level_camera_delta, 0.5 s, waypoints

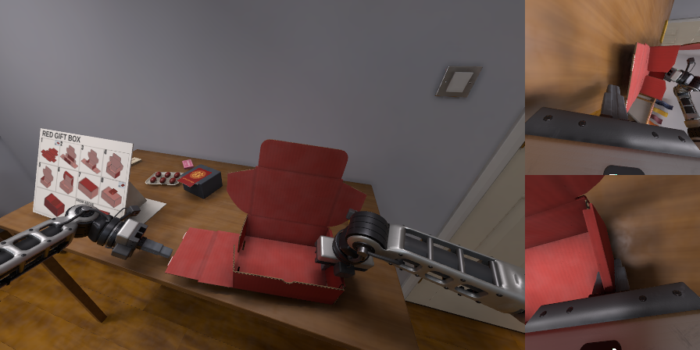R 170 472 307, -8 95 31, 99 12 -12, 9. L -257 458 337, 82 57 0, 56 -81 -20, 0. Base. Head -2 32. Camera 494, 0 53 85, 100 0 0

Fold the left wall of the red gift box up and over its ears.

R502500500502500507496 L574500492500499500500 B500500500
